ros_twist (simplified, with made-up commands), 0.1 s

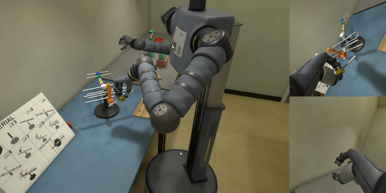R 313 -575 284, 40 -58 -71, 0 -77 64, 28, tips 14 25 125, 23 68 126, 6 68 125, -10 40 66, -22 39 60. L 402 32 244, 25 17 -95, -60 80 -1, 11, tips 15 -33 124, 24 -59 125, 7 -59 125, -10 -42 56, -22 -42 51. Camera 493 863 792, -20 -81 -55, -97 24 0

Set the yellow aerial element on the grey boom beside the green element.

right_twist: {linear: {x: 0.000, y: 0.000, z: 0.000}, angular: {x: 0.00, y: 0.00, z: 0.00}}
right_gripper: {position: 0.028}
right_thumb: {thumb_x: 0.000, thumb_y: 0.000, thumb_z: 0.000}
right_index: {index_x: 0.000, index_y: 0.000, index_z: 0.000}
right_middle: {middle_x: 0.000, middle_y: 0.000, middle_z: 0.000}
right_ring: {ring_x: 0.000, ring_y: 0.000, ring_z: 0.000}
right_little: {little_x: 0.000, little_y: 0.000, little_z: 0.000}
left_twist: {linear: {x: 0.045, y: -0.141, z: 0.178}, angular: {x: -0.01, y: 0.04, z: -0.27}}
left_gripper: {position: 0.000}
left_thumb: {thumb_x: 0.000, thumb_y: 0.000, thumb_z: 0.000}
left_index: {index_x: 0.000, index_y: 0.000, index_z: 0.000}
left_middle: {middle_x: 0.000, middle_y: 0.000, middle_z: 0.000}
left_ring: {ring_x: 0.000, ring_y: 0.000, ring_z: 0.000}
left_little: {little_x: 0.000, little_y: 0.000, little_z: 0.000}
